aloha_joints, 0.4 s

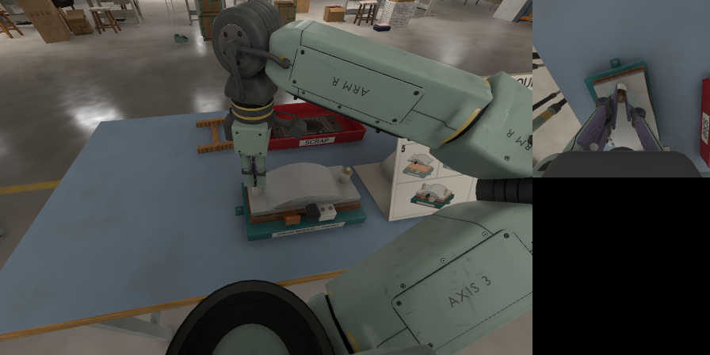R joints 82 112 -56 127 -52 100 163, 521 -42 970, 0 0 -100, 96 -30 0, 12. Torso joints 558. Base. Head -10 48. Camera 234 -14 1286, 66 -12 -74, -17 -98 0
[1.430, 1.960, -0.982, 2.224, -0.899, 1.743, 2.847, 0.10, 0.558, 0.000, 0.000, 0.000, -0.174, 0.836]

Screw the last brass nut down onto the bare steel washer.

[1.367, 1.874, -0.951, 2.222, -0.935, 1.828, 2.283, 0.23, 0.557, 0.000, 0.000, 0.000, -0.173, 0.836]
